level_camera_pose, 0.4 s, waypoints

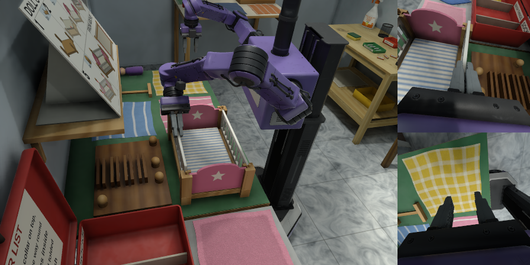R -8 632 1410, 0 100 0, 98 0 21, 43. L -34 636 767, 16 57 -80, -98 0 -20, 7. Base. Camera 793, 3 63 77, 100 -5 0
R498658602500600500598500521043 L492659442516557420402500480007 B500500500

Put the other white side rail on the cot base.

L492662442516558420402500480000
